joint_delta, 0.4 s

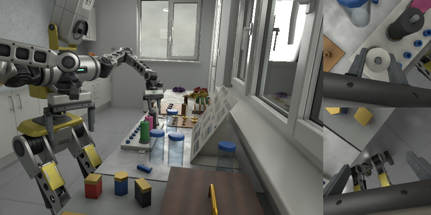R joints 129 58 -125 123 -74 79 -106, 361 -240 181, 0 0 -100, -30 -95 0, 110. L joints 54 114 -75 133 98 -43 -24, 293 369 101, 33 -27 -91, -64 -77 -1, 39. Torso joints 326. Base. Camera 895 -660 420, -46 85 -24, 87 49 3

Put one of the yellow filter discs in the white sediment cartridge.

L503503507500509492497516 B500500500
